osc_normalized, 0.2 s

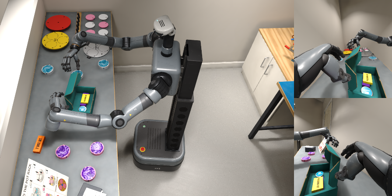R 649 -17 1064, -22 68 -70, 54 68 49, 62, tips 17 7 124, 27 85 125, 6 86 125, -16 86 121. L 646 254 1065, -21 -68 -70, -55 67 -49, 62, tips 17 -7 124, 27 -86 124, 6 -86 124, -16 -86 121. Base. Camera 166 1240 2408, -1 -62 -79, -100 -5 5

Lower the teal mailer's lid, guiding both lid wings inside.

[0.006, 0.001, -0.006, 0.000, 0.000, 0.000, -0.30, 0.000, 0.000, 0.000, 0.000, 0.000, 0.000, 0.000, 0.000, 0.000, 0.000, 0.000, 0.000, 0.003, 0.000, -0.004, 0.000, 0.000, 0.000, -0.30, 0.000, 0.000, 0.000, 0.000, 0.000, 0.000, 0.000, 0.000, 0.000, 0.000, 0.000, 0.000, 0.000, 0.000, 0.000]
